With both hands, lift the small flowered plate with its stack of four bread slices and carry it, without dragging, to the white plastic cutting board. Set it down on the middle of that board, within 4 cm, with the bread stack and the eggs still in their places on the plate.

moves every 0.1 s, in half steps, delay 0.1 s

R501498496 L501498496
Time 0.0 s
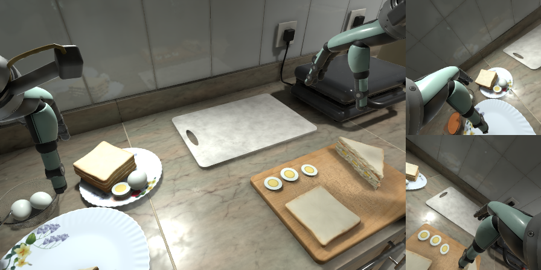C537 R558555358500600500459499591096t515488623i521606624m504606625r487607622e640548321 L444556319499600500541501409096t515512623i521394624m504394625r487393622e425549229

Lt507496501i500497499m500499500
Lt537474501i501491496m500491499r500496499
Lt558443487i503475486m500478495r499487495
Lt550418467i505470479m500461483r497472485
Lt510412453i505472478m500465479r496469480
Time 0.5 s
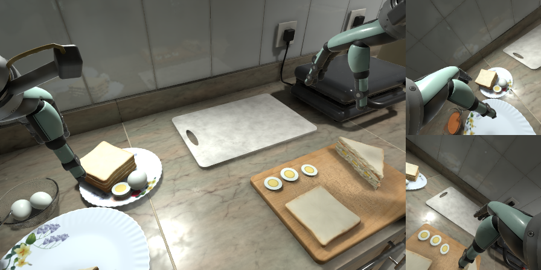C537 R558554358500600500459500591096t515488623i521606624m504606625r487607622e640548321 L444556319499600500541501409082t565475619i523379617m504377623r487384619e425549229

Lt485439464i503484485r496479484
Lt480469481m500491491r498489489
Lt487488493i500497496
Lt493495497
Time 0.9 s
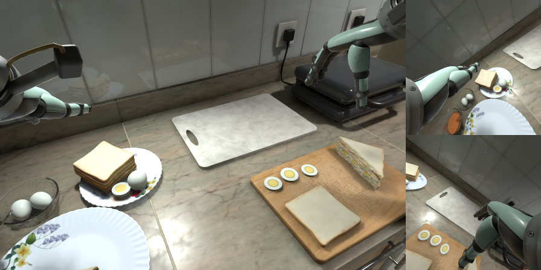C537 R558554358500600500459500591096t515488623i521606624m504606625r487607622e640548321 L444556319499600500541501409033t561400576i527357598m504348603r483357599e425549229

Rm500498500
Ri498500500m500481499r500489501 Li500500499
Ri496500500m500456485r500458494
Ri495500500m502445462r502437467 Li500499499
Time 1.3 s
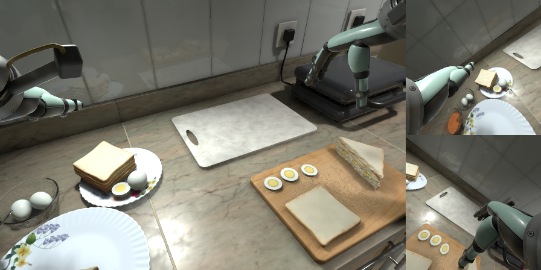C537 R558554358500600500459500591096t515488623i520606624m504594625r487599622e640548321 L444556319499600500541501409028t556396574i526360601m504347602r483355597e425549229

Rm502459456r503449447 Li500499499
Ri498500500m502482469r502478457 Li501496495
Rr501496479
Rm500499494r500499493
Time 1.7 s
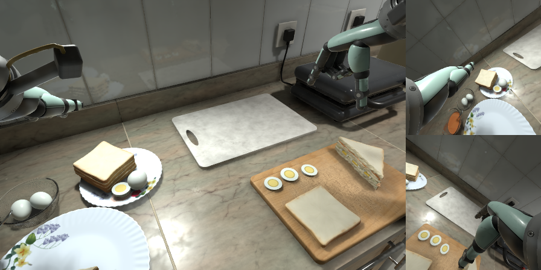C537 R558554358500600500459500591071t515488623i516605624m506544580r490540572e640548321 L444556319499600500541501409028t556396574i526359601m504347602r483355597e425549229

Rm500500495r500500495
R496500499 L501500498501498498500
R486504498499500502500 L499500502504496495500
R466510501499500504500 L498502506506490485500
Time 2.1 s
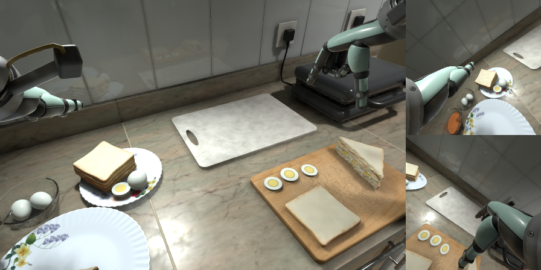C537 R558555358500600500460500591072t515488623i515605624m506544574r490540566e639548322 L444556319500600501542501409028t556396574i527359600m504347602r483355597e425549229

R445518504498502506500 L497506512508482477500
R431522504498502506500 L494508515511478474500
R428522505498502508500 L493510517512478472500
R430520506498502508500 L494508515512480472500
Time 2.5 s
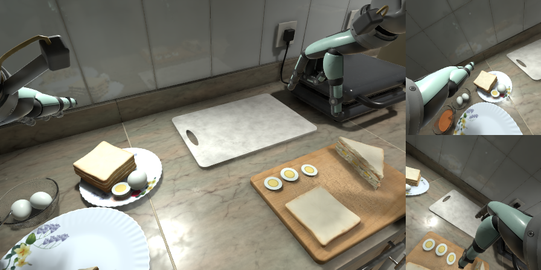C537 R545559360496600499460500592072t515488623i515605624m506544574r490540566e628552325 L443558323516598509553499416028t556396574i527359600m504347602r483355597e425553228

R432520504498502508500 L496508514512480472500
R432520504498502508500 L496508514514478473500
R432522504498502508500 L496510514514478473500
R431522504498500508500 L496510515512478472500
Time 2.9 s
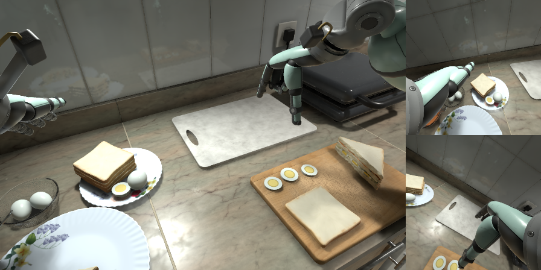C537 R529564361490599496462500593072t515488623i515606624m506544574r490540566e615555326 L443560327535591522566493425028t556396574i527359600m504347602r483355597e427559226

R432522504500500506500 L496510515512478472500
R432520506500502508500 L496510514512478472500
R432520504498502508500 L496508514512478472500
R432520504498502508500e437500497 L496508514511480474500
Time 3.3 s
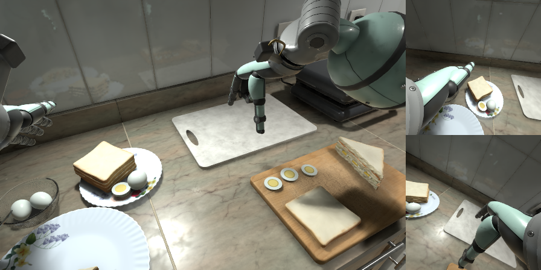C537 R513569363485599495463499593072t515488623i515606624m506544574r490540566e603557326 L442562332548579537575484436028t556396574i527359600m504347602r483355597e429565225

R431520504498502508500 L498512514511480474500
R431520504498502508500 L498512514512478472500
R432520504500502508500 L498510514512478472500
R432520506500502508500 L498510514512478472500
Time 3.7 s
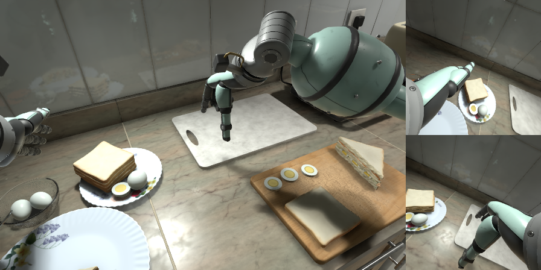C537 R497574364480598493464500593072t515488623i515606624m506544574r490540566e591558324 L441564336557564551580473446028t556396574i527359600m504347602r483355597e432571224

R432522504498502508500 L498510514512478472500
R432522504498502508500 L498512514512478472500
R432520504498502508500 L498512514512478472500
R432518504500502508500 L500510515512478472500e525524515
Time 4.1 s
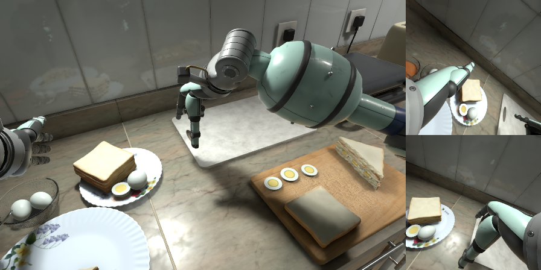C537 R482579366475596491465500594072t515488623i515606624m506544574r490540566e578558320 L441566340559547566581460456029t556396574i527359600m504347602r483355597e436578224

R432520504500502508500 L500512515511478474500
R448516502 L501508511510482478500
R467510499499500504500e452474485 L500506506508488486500
R484502498e471474492 L501500502504494493500
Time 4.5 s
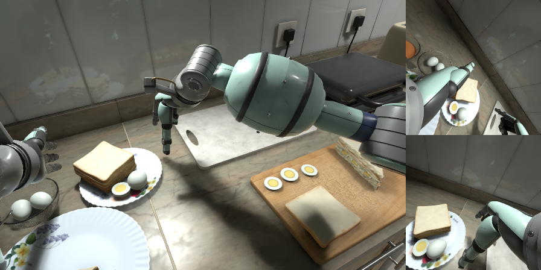C537 R468584367471595490466500594072t515488623i515606624m506544574r490540566e567555316 L440568344556530577578449464029t556396574i527359600m504347602r483355597e440583224

hold
hold
R504498495 L501498496
hold
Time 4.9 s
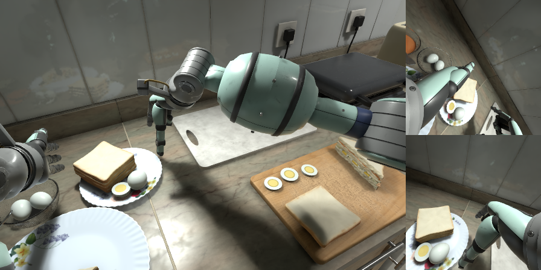C537 R466584368470595490466500594072t515488623i515606624m506544574r490540566e567554317 L440568345555528579578448465029t556396574i527359600m504347602r483355597e441583224

hold
hold
R504496495 L504496495
hold
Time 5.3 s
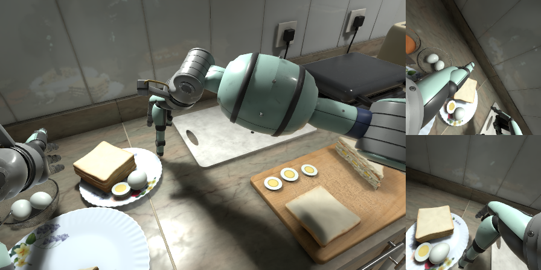C537 R466584368470595490466500594072t515488623i515606624m506544574r490540566e567554317 L440568345555529578578448465029t556396574i527359600m504347602r483355597e441583224

R504496495
R504496495
hold
R504504495 L501504496
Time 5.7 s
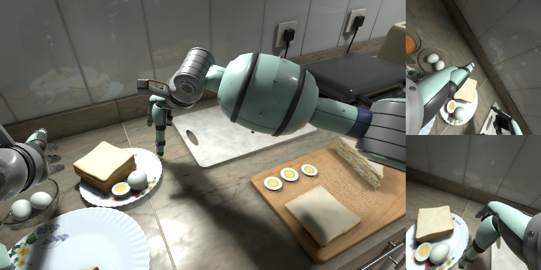C537 R466584367470595490466500594072t515488623i515606624m506544574r490540566e567554317 L440567344555529579578448465029t556396574i527359600m504347602r483355597e441583224

R504530493 L502530494
R503556490e487512488 L500558494
R503568490e489512489 L500570494
R504558493e485512488 L502562494
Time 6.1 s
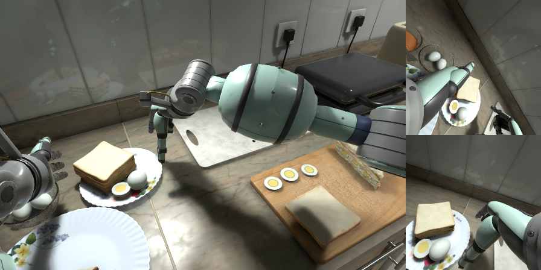C537 R466593367470595490466500594072t515488623i515606624m506544574r490540566e568557316 L440576344555529578578448465029t556396574i527359600m504347602r483355597e443587220

R504534493 L502536494
hold
hold
hold
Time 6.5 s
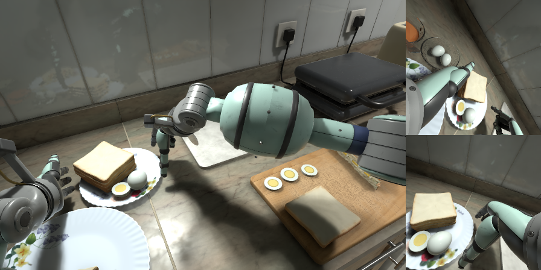C537 R466599366470595490466500594072t515488623i515606624m506544574r490540566e568559315 L440583344555528578577448465029t556396574i527359600m504347602r483355597e444589218

R504498495
R504502495 L503502497
R503506497 L503508497
R503508497 L503510497
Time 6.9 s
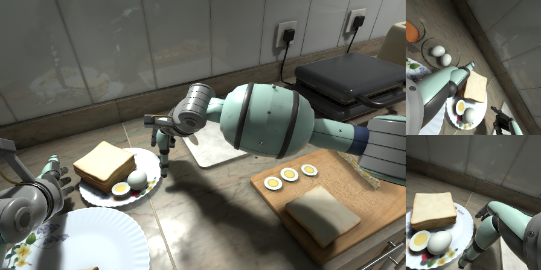C537 R466600366470595490466500594072t515488623i515606624m506544574r490540566e568560315 L440584343555529578578448465029t556396574i527359600m504347602r483355597e444590218

R504508495 L501510496
R504508495 L501508496
R504510495e479490492 L501508496
R504510495e479486494 L501510498
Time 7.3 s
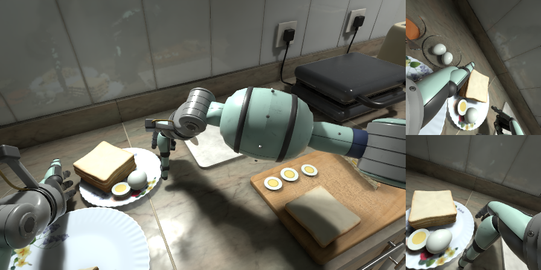C537 R466602367470595490466500594072t515488623i515606624m506544574r490540566e568560315 L440586343555528578578448465029t556396574i527359600m504347602r483355597e445590217

R503506497e479484494 L501510498i500500499
R504508495 L503510497
R505508495 L501510496
R504508495 L501508496i500499499
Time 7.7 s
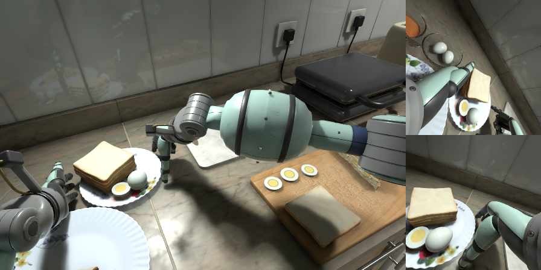C537 R466605367470595490466500594072t515488623i515606624m506544574r490540566e569559315 L440589343555529578577448465028t556396574i527361602m504347602r483355597e445591217

R504508495 L501508496i500496495
R504508495 L501508496
R504496495 L503498497i500496495r499500500
L502494499
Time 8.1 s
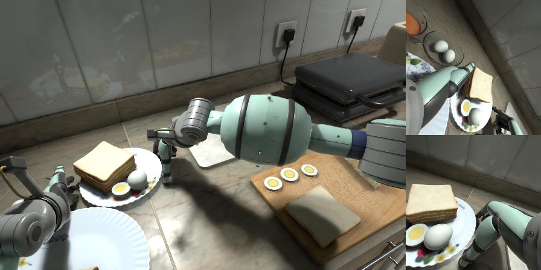C537 R466607367470595490466499594072t515488623i515606624m506544574r490540566e568560315 L440590343555529579578448465028t556396574i526360601m504347602r485356598e446592216

L501496498r498500500
hold
hold
hold
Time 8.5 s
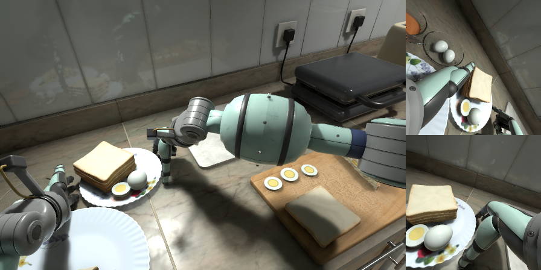C537 R466606367470595490466500594072t515488623i515606624m506544574r490540566e568560315 L440590343555529578578448465029t556396574i526359600m504347602r483356598e446592217

hold
R503500497 L501498498
R503504497 Lr499499499
R504506495e477488492
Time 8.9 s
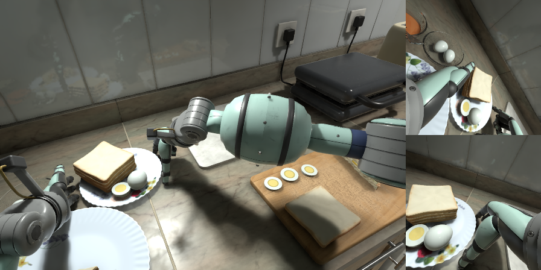C537 R466607367470595490466500594072t515488623i515606624m506544574r490540566e568560315 L440590343555529579578448465029t556396574i526359600m504347602r483356598e446592217

R504506495e479486492
R504496495e477498487
R504496495
hold
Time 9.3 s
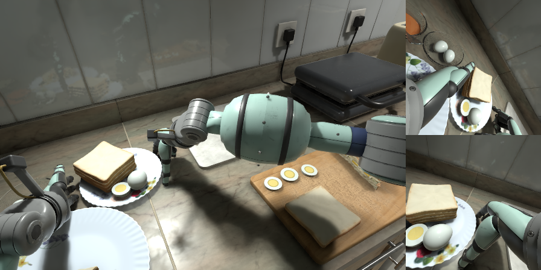C537 R466607367470595490466500594072t515487623i515606624m506544574r490540566e568560315 L440590343555529578578448465029t556396574i526359600m504347602r483355597e446592217

Lr499500500
hold
hold
R498498493501502502500 L508496502
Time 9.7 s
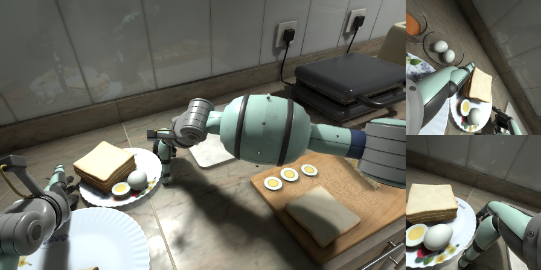C537 R466607367470595490466500594072t515487623i515606624m506544574r490540566e568560315 L440590343555529579578448465029t556396574i526359600m504347602r482355597e446592217

R492496490 L512496508
R489496487t500501500e466482489 L514496510
R491496487e468478489 L512498508
R492496485e468486487 L514498504r501501501
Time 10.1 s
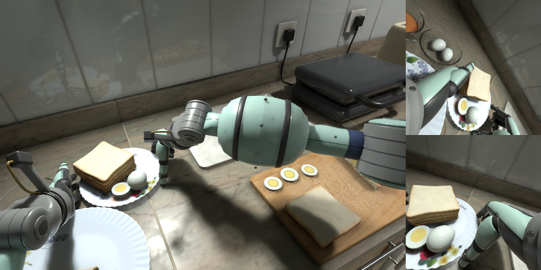C537 R464607366469595491467499594073t515487623i514606623m506544574r490540566e566558315 L442589345555529579578448465029t556396574i526359600m504346601r481354596e447592219

R490496483e468486487 L514498504m500501501
R492496485i503498501e468486487 L514500504r502504504
R492496485i504497502e468488487 L512498503r502504505
Ri505496502 Lm499501502r503506508
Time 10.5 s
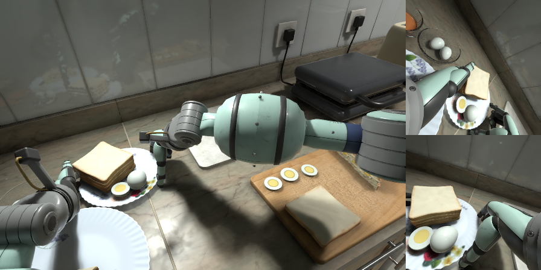C537 R463607366469595491468499595074t514488623i512609622m506544574r490540566e565555315 L444590346554530579578448466029t556396574i526359600m505346602r481351591e448592220

Ri506494503 Lr503507510
Ri506494503 L508498500r504509511
Rt502502500i507494503 Lm498500499
Lm498500500r504511513
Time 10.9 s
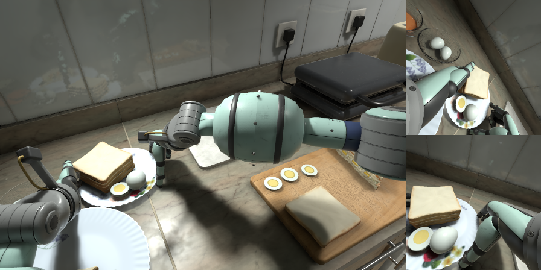C537 R463607366469595491469499595074t514487622i513608623m506544574r490540566e565555315 L443590346553530579579448467029t556396574i526359600m505347603r481350591e448592220

R503496488i507494503 L503498497r504509510
R510498494i506493503e489494495 L494498490m498501501r504510511
R515498498t500503501i505494503e490490499 L489498489m498500499r504510512
R518496501t499505501e494492498 L489496489m497499499r504509510
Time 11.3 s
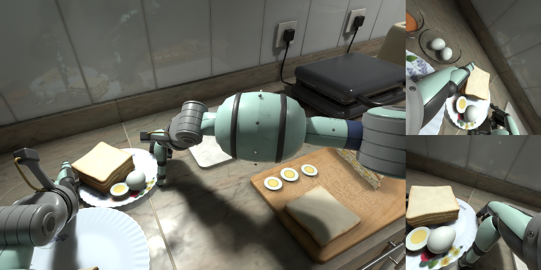C537 R464607366469595491468499595071t517488622i518605624m506544574r490540566e567554317 L442590345554530579578448466027t556396574i526359600m506350606r481354595e447592218

R516498500 L492496490m497497496r504510510
Rt499503500i502500500 Lm498498497r504507507
R504498499t497502500i499502499 L498496499m501499498r503505505
R501498502t497502501i499504499 L497496503i500500499r502504504
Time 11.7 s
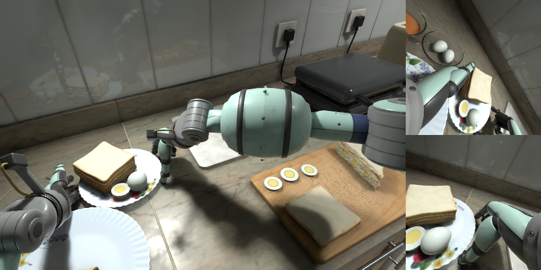C537 R466607367469595490467499594065t518491623i520600626m506544574r490540566e569553318 L440590344555529579578447465028t556396574i526359600m503347602r484361603e446591218

R500498500500500500500t497502501i498505498 L499498504
R500498494i499507498e471494486 Lr501502502
R499498489t498502500i497506498e470490488 L508498502i501496495r501501501
R495498488i498506498e467492483 L513496506r501500500
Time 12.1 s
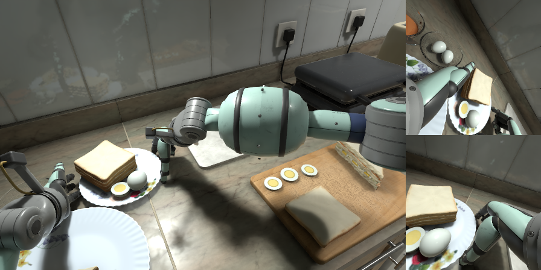C537 R465607368469595490467499594067t514491623i518602625m506544574r490540566e567552317 L440590345555529579578447465027t556396574i526361603m504347602r484362604e446591219

R492500485i498502499 L517498507r501499499
R490500485t502501500 L517500507r500499499
R490500483t505501500 L515498506i500497496r500499499
R490500483t507501501 L513498506m500501501r500501501
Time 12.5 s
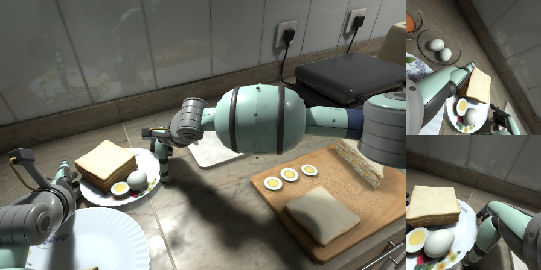C537 R464606367470595490467500595069t509492622i514606623m506544574r490540566e565551317 L442590347554529579578448465029t556396574i527360601m504346601r483355597e447592220

R490500483t508501502i502499501 L512498503m500501502
R490500483t510501502i503499501 L512498503m500501502
Rt511502501 Lm500502503
R494500484t511501500i504498501 Lm500504505
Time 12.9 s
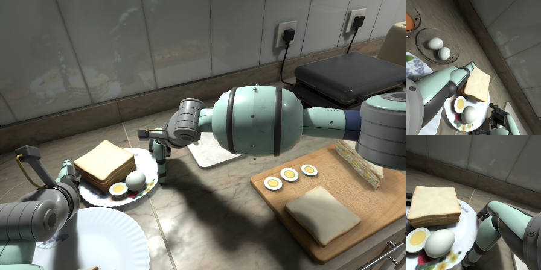C537 R463606367470595490468499595070t510490623i513607623m506544574r490540566e564551316 L443590347554530579579448466030t556396574i526360601m505343598r482350591e448592221

Rt511501500 Lr501508510
Rt511501500i504498501 Lm499505506r501509512
Rt512501500i504498501 Lm498504504r501510513
R501500490t513501500 L504498495r501511513
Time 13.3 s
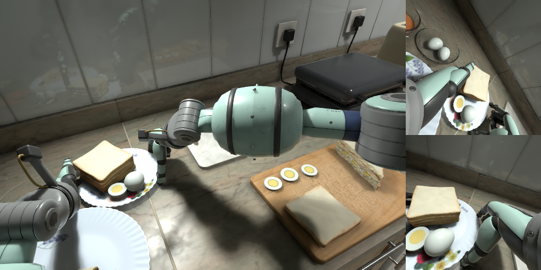C537 R463607366470595490467499594070t513490623i515607623m506544574r490540566e564551316 L443590347554530579579449466028t556396574i526359601m505347602r482349589e448592221

R508500494t513501501i503497502 L496498491m498502502r501513515
R513498497t511502501 L491498489r501513514
R516498500t508502501 L489498487
R513496499t505502500i499500500 L493498488r502510510
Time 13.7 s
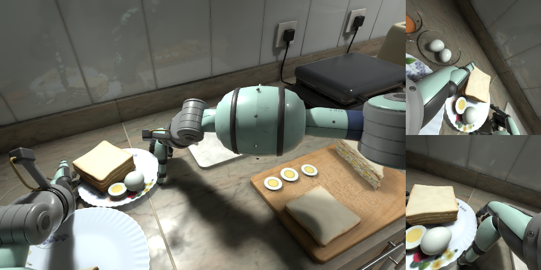C537 R465607367469595490467499594069t521490623i518604624m506544574r490540566e567551317 L440590346554529579578448465026t556396574i526359601m505351606r481356599e446591219

R509496498t503501500i498501500 Lm498498498
R506496493i497501499 L502498494m500497497r502505505
R507496489t501501500 L505498491m501498497r503505504
R508496488t501501500i499502499 L507498491r502502501
